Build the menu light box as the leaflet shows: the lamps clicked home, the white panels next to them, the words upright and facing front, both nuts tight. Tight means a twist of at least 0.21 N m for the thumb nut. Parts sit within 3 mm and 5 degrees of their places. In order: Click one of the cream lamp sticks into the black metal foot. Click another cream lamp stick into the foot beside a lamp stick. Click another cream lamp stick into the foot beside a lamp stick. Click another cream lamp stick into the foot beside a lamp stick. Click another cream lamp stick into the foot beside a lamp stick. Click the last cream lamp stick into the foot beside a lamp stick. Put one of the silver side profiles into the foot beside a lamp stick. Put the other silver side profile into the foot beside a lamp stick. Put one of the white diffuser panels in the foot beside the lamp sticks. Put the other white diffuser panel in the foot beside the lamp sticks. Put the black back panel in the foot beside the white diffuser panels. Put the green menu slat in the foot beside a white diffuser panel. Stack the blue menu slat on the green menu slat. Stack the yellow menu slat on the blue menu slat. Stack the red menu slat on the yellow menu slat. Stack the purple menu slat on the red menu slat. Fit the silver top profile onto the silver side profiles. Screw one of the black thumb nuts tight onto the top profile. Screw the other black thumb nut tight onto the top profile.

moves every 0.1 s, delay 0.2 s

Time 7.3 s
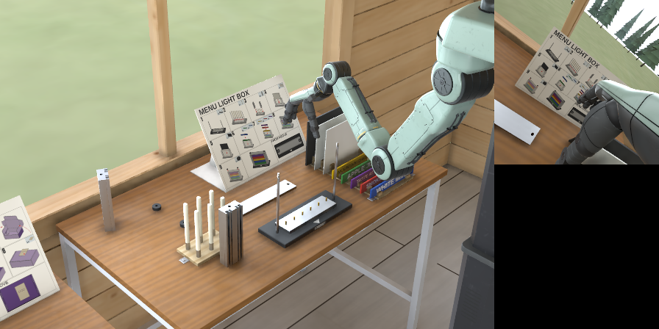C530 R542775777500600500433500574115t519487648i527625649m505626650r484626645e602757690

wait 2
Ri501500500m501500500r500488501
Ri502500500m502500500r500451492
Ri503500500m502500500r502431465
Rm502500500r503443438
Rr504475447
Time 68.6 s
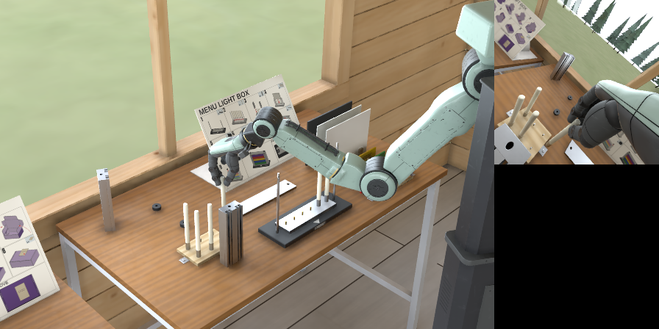C530 R484774698493600504416492553003t519543648i531565650m508565649r487552567e593757663

R547493521499500500500
R548495521
R549497520
R550499518
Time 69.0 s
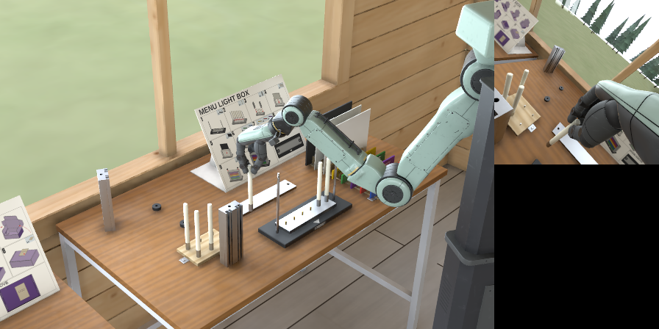C530 R504771707492600503416491553003t519543648i531565650m508565649r487552567e606763665

R550502517
R549504517500499500500
R549507516
R548509515
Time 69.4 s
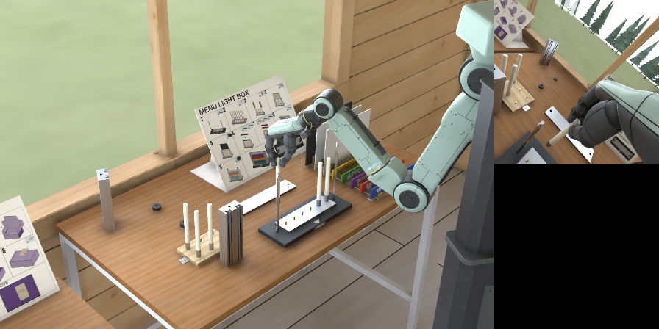C530 R526771715492600503416491553003t519543648i531565650m508565649r487552567e620768664

R540510512
R530511509
R517513506
R507513503
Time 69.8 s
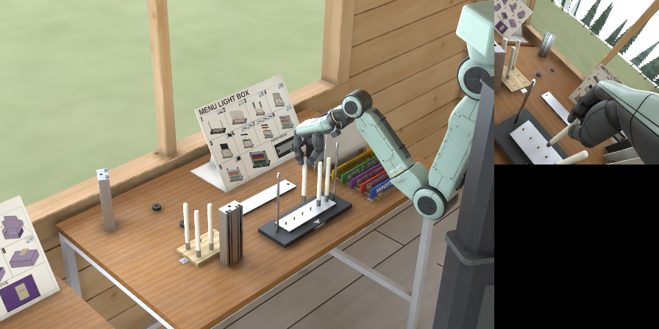C530 R546775721491600503415491552003t519543648i531565650m508565649r487552567e631770660

R502508500
hold
hold
R499501500
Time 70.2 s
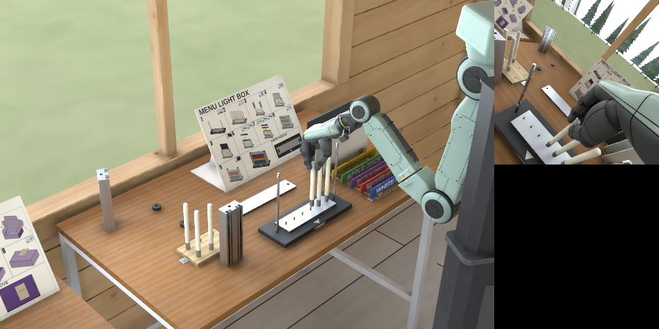C530 R548779722492600503415491552003t519543648i531565650m508565649r487552567e633771658

R497501500
hold
R499500500
hold
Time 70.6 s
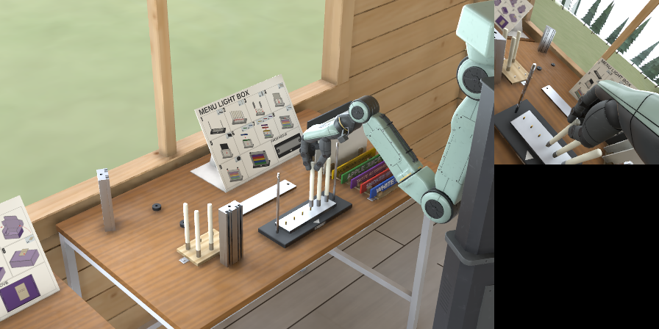C530 R548779722492600503415492552003t519543648i531565650m508565649r487552567e633771659

hold
R500501500
R500502499
R500502499
R500503500t503510497i498493497
R500504500
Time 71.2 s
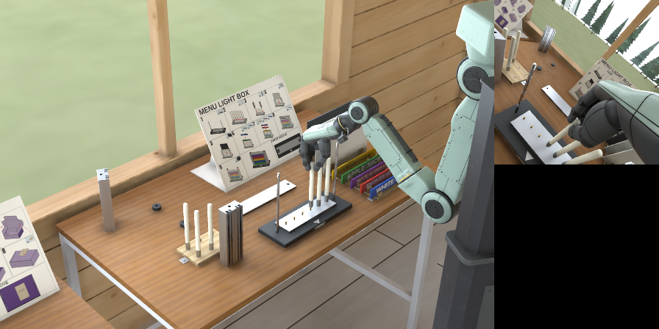C530 R548780722492600503415492552003t519543648i531565650m508565649r487552567e633771658

R500504500
hold
hold
hold
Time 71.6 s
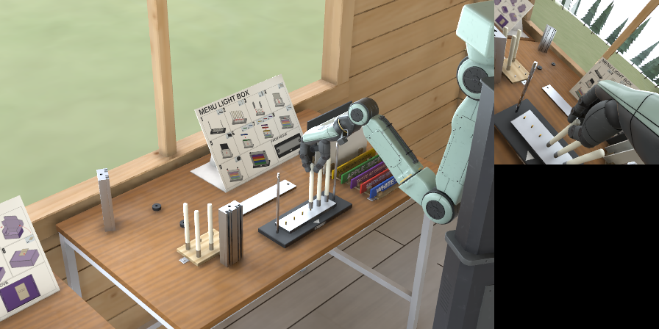C530 R547781722492600503415491552003t519543648i531565650m508565649r487552567e634771658

R501502500t504516495i498490496m499493497r500499501
R501503500t504520493i497488495m499492496
R500503500t504521493m499491496
R500504500i497487495
R501507500500499501500t504520493
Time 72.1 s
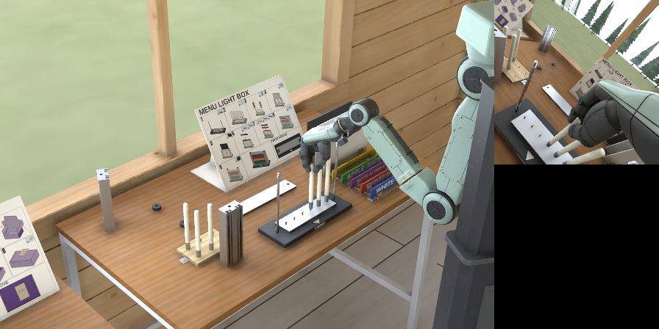C530 R548781722492600503415491552001t519545648i531565650m507564649r487551568e634771658

R502510500499499502500
R502512500499500501500
R502513501t503518493i496487495
R501512500
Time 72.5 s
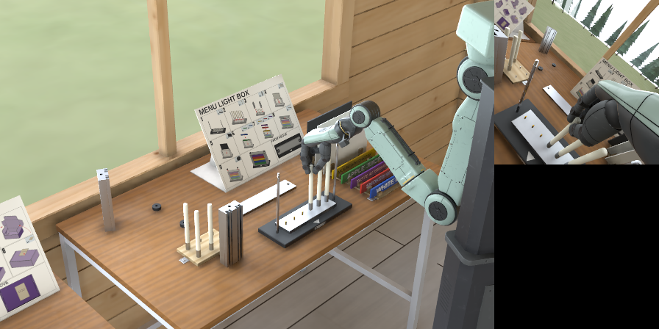C530 R548783722489599503415489552000t519549647i532566650m507562648r487551568e636771656

hold
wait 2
R500505500t503512496i496489496m500496498
R500502500t502501499i499499498m501505500r500499505
Rt501488502i499509500m501514502r500499506
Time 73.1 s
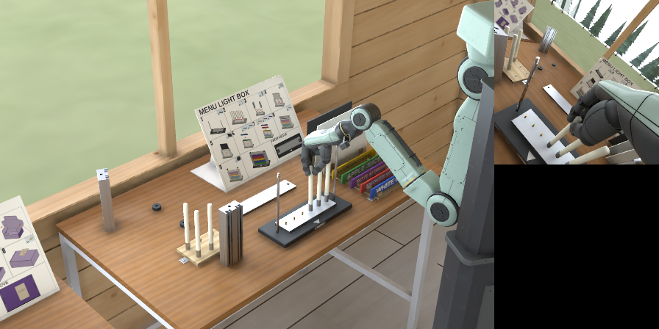C530 R548784722489599503415489552000t519550646i532566650m507562648r487551568e636771656

R500502501t501483502i500512500m501514502r500497509
Rt500484502i499511499m501517502r500498508
Rt500492501i498507499m501514502
Rt500498500m501512502
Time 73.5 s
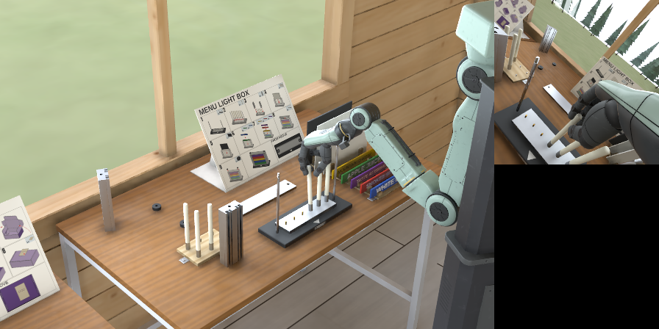C530 R548784722490599503415490552020t520537648i533578651m507573648r487548576e636771656

Ri496500499
Ri496498499m502508502
Ri496496499m502507503
Ri497495499
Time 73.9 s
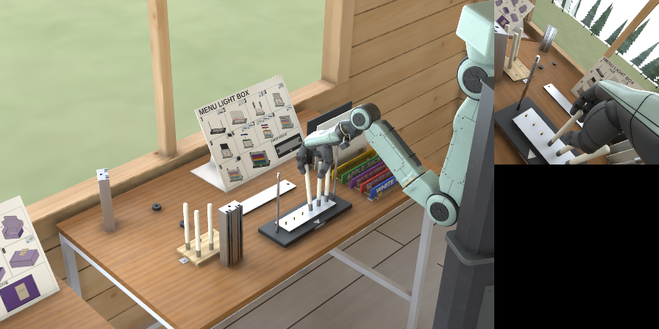C530 R548784722490599502415490552031t520532648i532585650m507580648r487548580e636771656

Ri497493499
Ri497492499
Ri497491499m503507503
R500500500i497491499
R504499498i497490498
R508499496i497490498m503508504
R509500495i497489497
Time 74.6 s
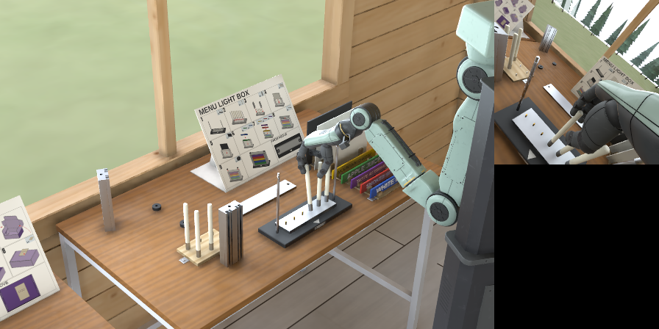C530 R549784721490599503415490552030t520532648i531584651m508579649r487548580e637771655

R508500495i496488497
R505501497i496488497
R501501499i496488497m504507502
Ri496487497
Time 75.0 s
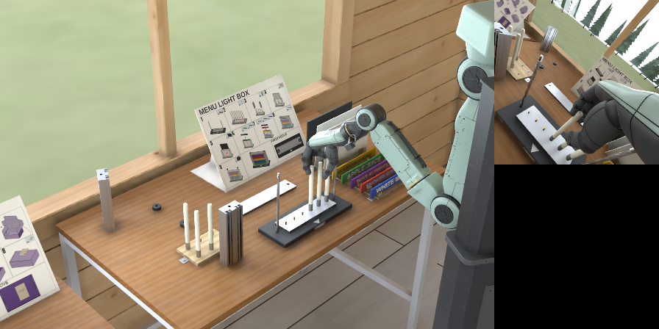C530 R552784720490599503415490552030t520532648i532582651m508579650r487548580e639772653

hold
Ri501506500
Ri500509501m502505501
Ri499510501
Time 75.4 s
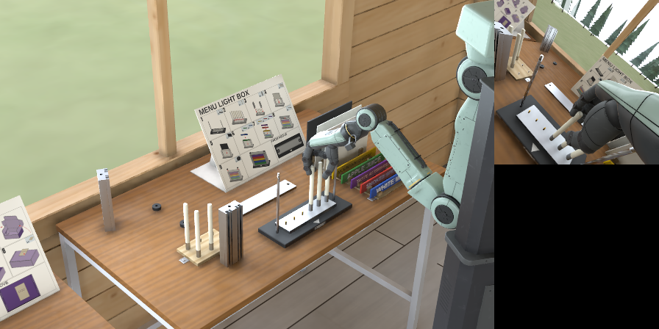C530 R552784719490599503415490552033t520532648i533586651m509582651r487548580e639772653

Ri498511500
Ri498510500
Ri501508499
Ri502506499
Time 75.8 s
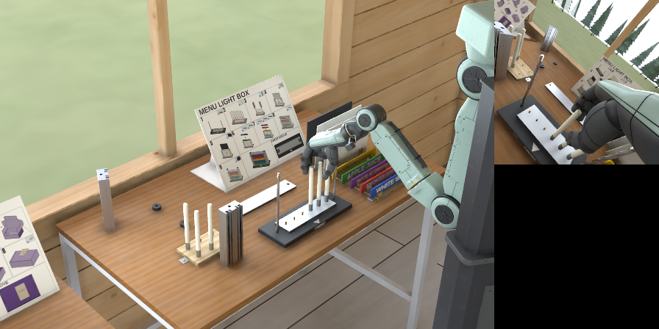C530 R552784719490599503415490552040t520532648i531599651m510584651r487548580e639772653

Ri502503499
Ri501501500
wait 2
R500491500t500498500i497499499m498499498
R500483500i497495499
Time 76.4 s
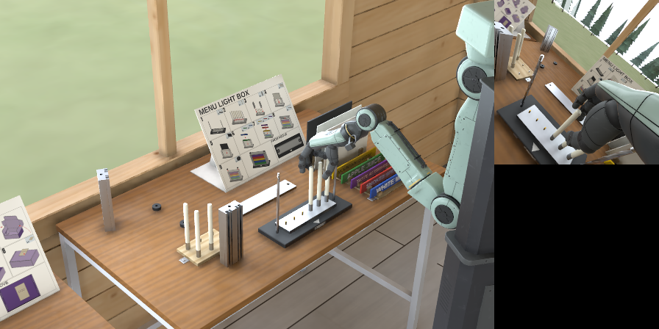C530 R552784719490599503415490552042t520532648i533604651m510584651r487548580e639772653

R500480500i498492499m499499499
R498480499i500491500
R490481497500498500500i500490500
R480484494500495499500i500490500
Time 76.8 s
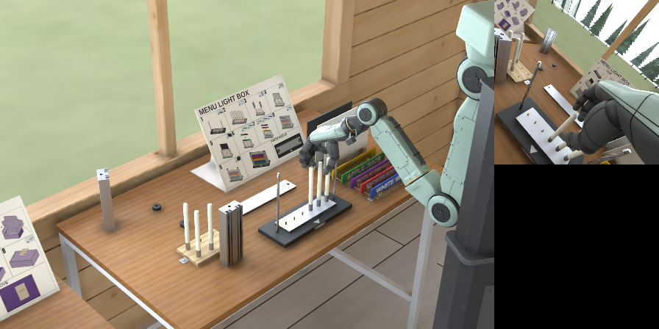C530 R552776719490599503415490552040t520530648i531596650m508582649r487548580e636771656

R467485490500493499500i500490500
R456485488500492499500t500504500i500500499m500497500r500500499
R451485487500492499500t500499500i500500501m500500501r500501500
R449487486500492500500t500499500i500497500m500501500r500501500
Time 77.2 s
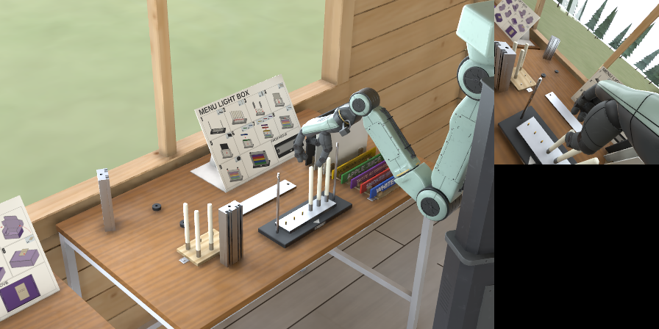C530 R538769715491600502410491544033t520531648i531585650m508582650r487548580e624769664

R449488486500491500500t500504499i500496500m500498499r500500499
R449490485500491500500t500499501i500497500m500501500r500499500
R449492484500491501500m500501500
R450495482500491501500
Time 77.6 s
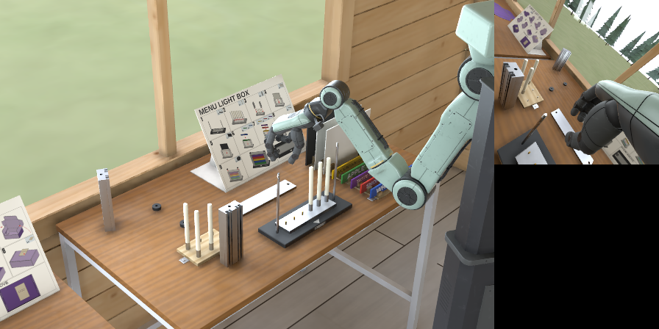C530 R519764710493600501406493533030t520533648i531583650m508581649r487549579e607763670

R451498479500491500500t500499500
R452502475500491500500
R455506471500492501500
R458510469501492501500
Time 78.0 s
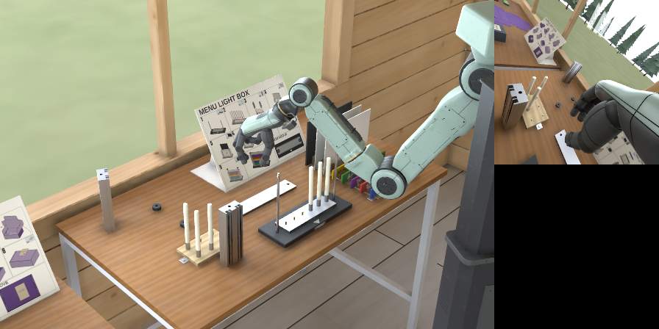C530 R496762701494600500402494520034t519530649i531582650m508582650r487548580e593756670

R461514467501493501500
R465518466500494501500
R472522469500495501500
R479523475500496501500
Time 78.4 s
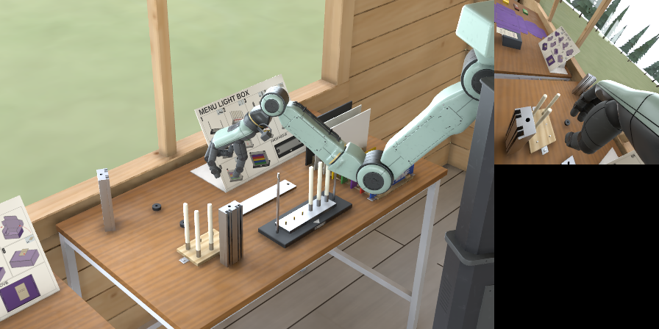C530 R478767686495600500400495508034t519530649i531582650m508582650r487548580e584751666

R488521486500497501500
R496517495
R501510500
R501504501
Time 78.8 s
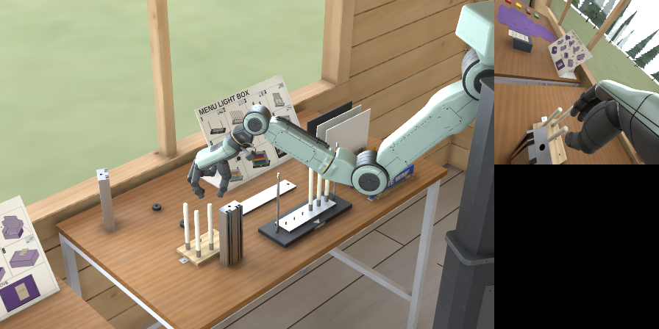C530 R470776677495600500400495503034t519530649i531582650m508582650r487548580e582750663

hold
hold
R501505500t500503500i500497500m500499501
R501511500t500506500i500494500m500496501
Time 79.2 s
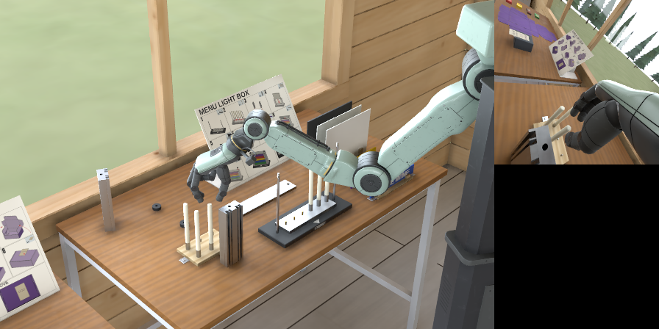C530 R470778677494600500400494503034t519530649i531582650m508582650r487548580e583751663

R500516500t500506500i500494500m500495500
R500518500t500505500i500494500m500494500
R500515500t500505500i500494500m500494500
R500510500500500501500t500505500i500494500m500494500
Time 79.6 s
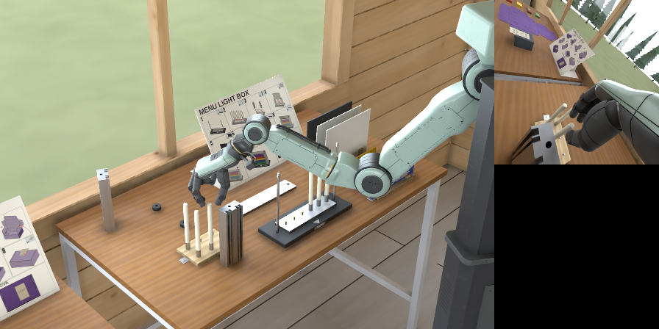C530 R470783677494600500400494503023t520535649i531576650m508578650r487548580e584752662

R500505500t500505500i500494500m500494500
Rt500505500i500494500m500494500
Rt500505500i500493500m500494500
Ri500493499m500494499
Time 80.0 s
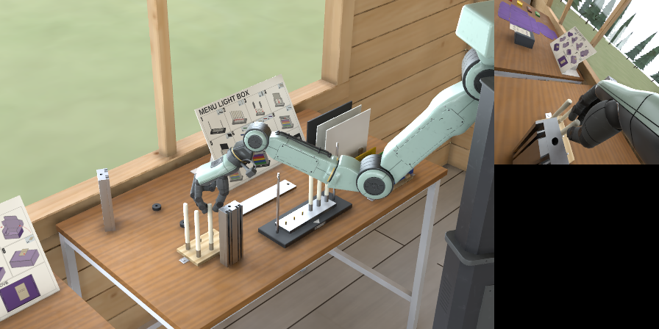C530 R470787677493600500400493503009t520541649i531569651m508570650r487548580e585753662

Rt500504499i499497499m500498499
Rt501509497i499497498m500497498r500501498
R501499500t501514495i498495498m499495497r500500496
R501492500t501515495i498493497m499493497
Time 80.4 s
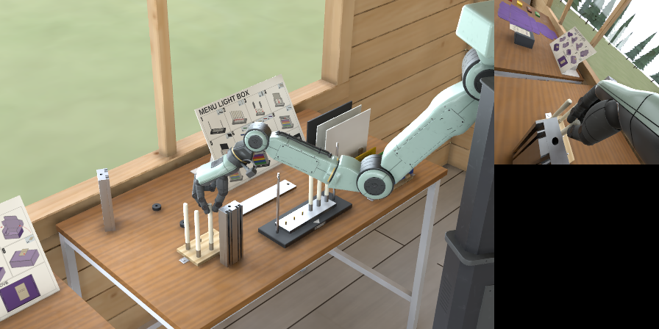C530 R470787677493600500400493503004t519543649i531565651m509567650r487548579e585753662

R500486500t501513496r500500496
R501484501r500500497
R505487503500502500500m500494497r500500497
R513488509500504500500r500501497
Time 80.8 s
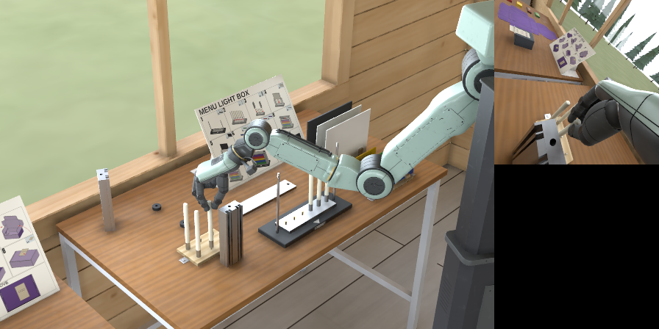C530 R470783677493600500400493503003t519544649i531565650m508567650r487548574e585752663

R522488516500506500500
R531488523499509500500r500501497
R537488528499510500500
R539488532500511499500r500501497
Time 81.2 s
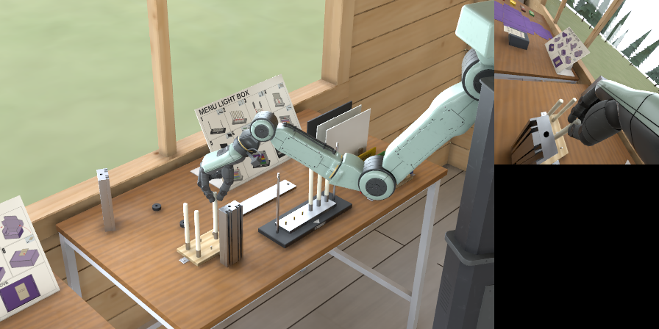C530 R477778682493600501401493510002t519545649i531565650m508566650r487549571e590756664

R538489533500511499500
R539491533500511500500
R541493532500511500500r500502499
R543495529500511499500
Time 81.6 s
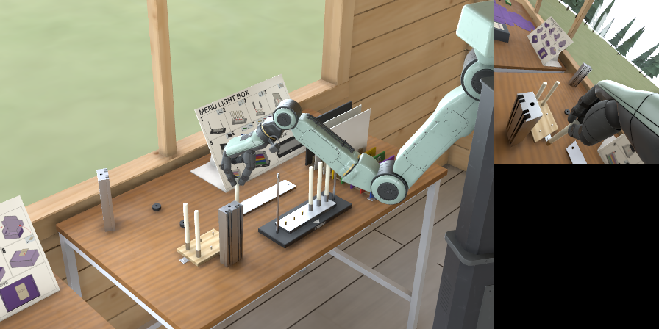C530 R496772698492600501404492528002t519545649i531565650m508566650r487550568e600761666

R546497525500509499500
R548500520500508500500
R549502517500507500500
R550505514500506499500
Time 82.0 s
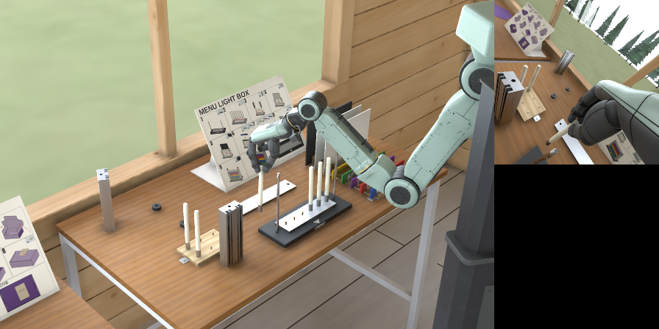C530 R513771708491600502409491540002t519545649i531565650m508566650r487552567e613766666

R548507511500506499500
R541509508500505499500
R532512506500504499500
R519514504500503499500
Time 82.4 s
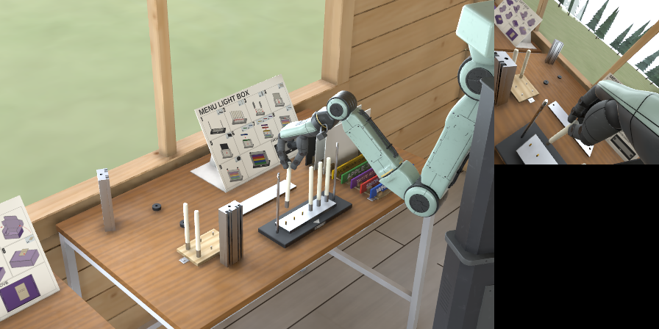C530 R536774714491600503414491550002t519545649i531565650m508566650r487552567e626770661

R507513501
R501508500
R500503500
hold
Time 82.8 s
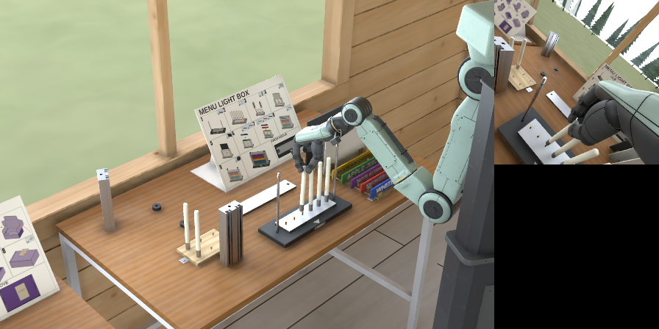C530 R541778715491600503415491552002t519545649i531565650m508566650r487552567e631771658

hold
R501504501
R502505501
hold
hold
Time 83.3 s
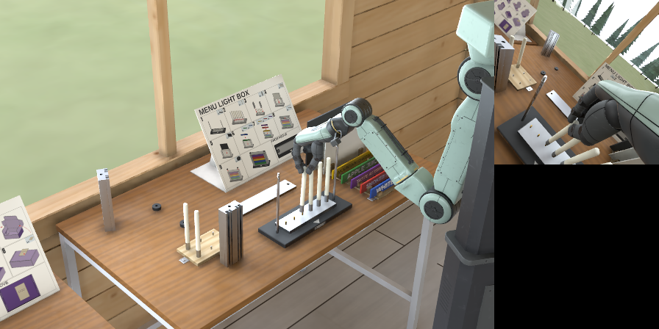C530 R542778716491600503415491552002t519545649i531565650m508566650r487552567e632771658

hold
R501506500
R502508501
R501509500
R501511500
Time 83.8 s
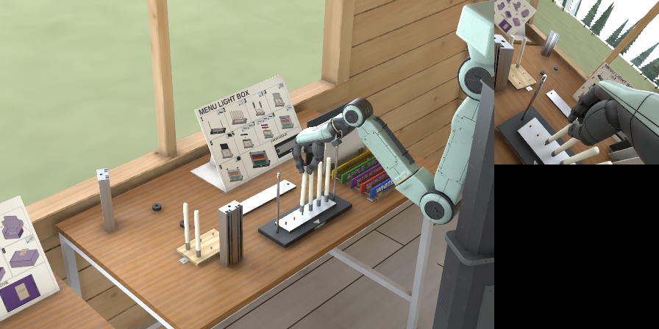C530 R542778716491600503415490552002t519545649i531565650m508566649r487552567e632771658

R500512500
R500513500
hold
hold
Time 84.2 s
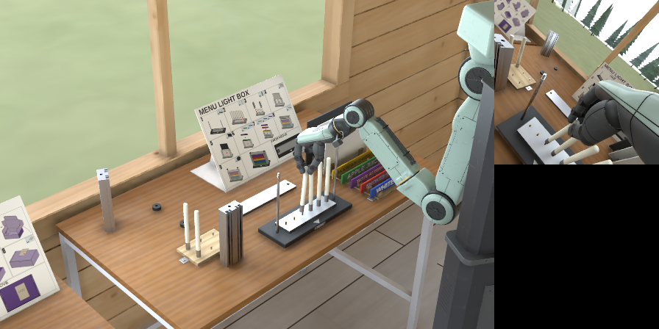C530 R543779716491599504415490552002t519545649i531565650m508566649r487552567e633771657

hold
R500504500
R500501500
R499498500
